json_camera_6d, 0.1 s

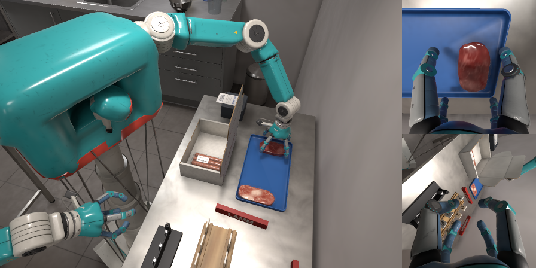R -202 204 693, 64 2 77, 76 -16 -63, 50, tips 0 -32 123, 31 0 123, 0 31 123, -31 0 123. L 320 45 1139, -2 68 73, -47 -65 59, 126, tips 0 73 123, 72 0 123, 0 -73 123, -73 0 123. Base. Camera 915, 0 -68 -73
{"right": {"position": [-0.202, 0.204, 0.693], "rotation": [-0.113, -0.987, 0.117, 0.759, -0.162, -0.631], "gripper": 0.050, "thumb": [0.000, -0.032, 0.123], "index": [0.031, 0.000, 0.123], "middle": [0.000, 0.031, 0.123], "ring": [-0.031, 0.000, 0.123]}, "left": {"position": [0.320, 0.045, 1.139], "rotation": [-0.882, 0.334, -0.331, -0.470, -0.652, 0.595], "gripper": 0.126, "thumb": [0.000, 0.073, 0.123], "index": [0.072, 0.000, 0.123], "middle": [0.000, -0.073, 0.123], "ring": [-0.073, 0.000, 0.123]}, "base": [0.000, 0.000, 0.000]}

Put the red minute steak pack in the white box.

{"right": {"position": [-0.202, 0.204, 0.693], "rotation": [-0.113, -0.987, 0.117, 0.759, -0.162, -0.631], "gripper": 0.050, "thumb": [0.000, -0.032, 0.123], "index": [0.031, 0.000, 0.123], "middle": [0.000, 0.031, 0.123], "ring": [-0.031, 0.000, 0.123]}, "left": {"position": [0.321, 0.053, 1.147], "rotation": [-0.882, 0.336, -0.329, -0.470, -0.651, 0.596], "gripper": 0.126, "thumb": [0.000, 0.073, 0.123], "index": [0.072, 0.000, 0.123], "middle": [0.000, -0.072, 0.123], "ring": [-0.073, 0.000, 0.123]}, "base": [0.000, 0.000, 0.000]}
